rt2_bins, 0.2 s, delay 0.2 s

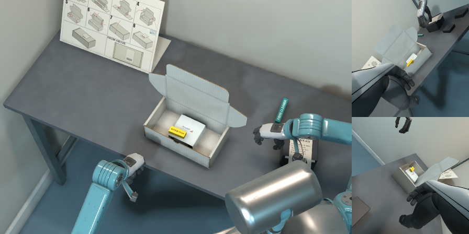R 452 -193 923, 7 -5 -100, 71 70 1, 38, tips 15 20 124, 21 73 125, 4 73 125. L 472 268 970, 7 6 -100, -64 77 0, 26, tips 15 -26 124, 21 -67 125, 4 -67 125. Base. Camera -235 359 2454, 50 -17 -85, -34 -94 -1

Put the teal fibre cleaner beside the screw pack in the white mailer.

0 155 102 126 125 127 130 155 128 128 128 128 128 128 128 128 128 128 128 128 128 128 128 186 128 128 128 128 128 128 128 128 128 128 128 128
